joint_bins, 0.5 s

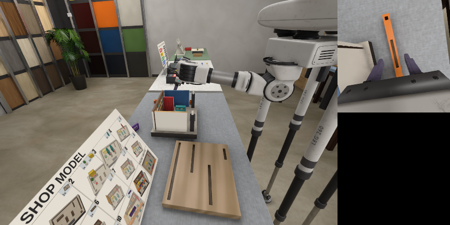R joints 24 98 97 86 102 83 -92, 544 -558 102, 32 -14 -94, -33 -94 2, 56. Torso joints 669. Base. Camera 778 530 549, -14 -86 -49, -98 19 -5

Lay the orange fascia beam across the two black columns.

133 116 140 122 139 120 124 131 128 128 128 128
